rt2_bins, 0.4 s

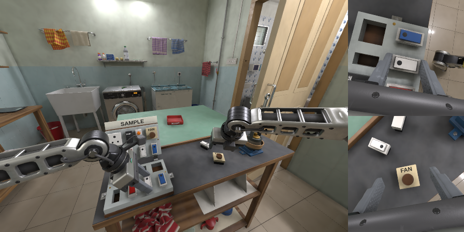R 499 -294 87, 47 -17 -87, -35 -94 -1, 81. L 417 24 54, 9 -53 -84, -99 -15 -1, 49. Base. Camera 130 -17 408, 91 -17 -39, -18 -98 0

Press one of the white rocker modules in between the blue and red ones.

0 128 128 128 128 128 128 67 128 129 116 128 128 128 165 128 128 128
